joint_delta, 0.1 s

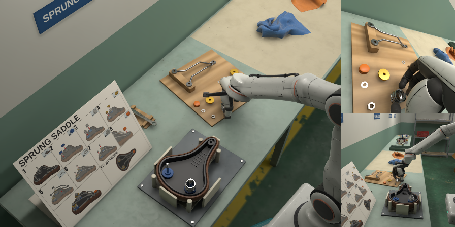R joints 9 7 122 -58 34 69, 587 -149 17, 0 0 -100, 68 -74 0, 24, tips 23 35 154, 24 98 157, 9 62 105, -14 58 94, -30 55 85. Torso joints 371. Base. Camera 9 748 1256, 44 -45 -77, -72 -70 -1

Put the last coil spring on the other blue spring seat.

R500500500500500500494t501505500i501496500m500500500r500500499l500501500 B500500500
